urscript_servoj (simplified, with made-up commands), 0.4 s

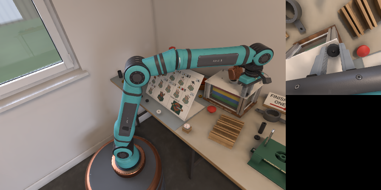R joints 29 15 81 0 85 -113, 710 -365 172, 0 1 -100, -99 11 0, 25. Base. Camera -32 -697 754, 33 73 -60, 85 -51 -15
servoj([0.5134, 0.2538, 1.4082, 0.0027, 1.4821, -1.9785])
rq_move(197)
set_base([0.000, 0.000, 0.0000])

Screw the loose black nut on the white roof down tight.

servoj([0.5135, 0.2525, 1.4091, 0.0012, 1.4781, -1.0355])
rq_move(211)
set_base([0.000, 0.000, 0.0001])
